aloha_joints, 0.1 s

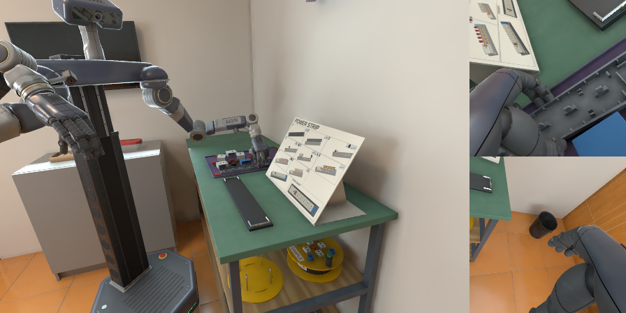R joints 85 81 -43 134 94 -100 35, 322 -260 313, 0 0 -100, 98 17 0, 96, tips 15 -12 123, 21 106 124, 4 106 125, -13 107 122, -28 104 102. L joints 81 48 -55 62 75 -86 -78, 425 493 21, 1 0 -100, -72 69 -1, 50, tips 15 -14 124, 24 -79 126, 6 -80 125, -10 -40 63, -21 -39 57. Torso joints 560. Base. Camera 911 -516 454, -50 80 -33, 86 51 -6
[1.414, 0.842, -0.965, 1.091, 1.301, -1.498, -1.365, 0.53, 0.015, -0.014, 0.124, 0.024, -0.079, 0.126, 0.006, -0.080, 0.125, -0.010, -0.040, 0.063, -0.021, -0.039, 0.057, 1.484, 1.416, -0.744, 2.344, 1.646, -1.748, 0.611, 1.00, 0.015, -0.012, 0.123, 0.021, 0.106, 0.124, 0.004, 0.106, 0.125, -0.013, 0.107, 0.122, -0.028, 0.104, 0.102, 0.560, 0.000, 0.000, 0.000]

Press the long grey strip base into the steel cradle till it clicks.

[1.425, 0.861, -0.950, 1.131, 1.310, -1.538, -1.334, 0.37, 0.017, -0.044, 0.117, 0.023, -0.063, 0.123, 0.006, -0.064, 0.121, -0.010, -0.040, 0.061, -0.020, -0.040, 0.055, 1.485, 1.415, -0.744, 2.345, 1.646, -1.749, 0.611, 1.00, 0.015, -0.012, 0.123, 0.021, 0.106, 0.124, 0.004, 0.106, 0.125, -0.013, 0.107, 0.122, -0.028, 0.104, 0.102, 0.560, 0.000, 0.000, 0.000]
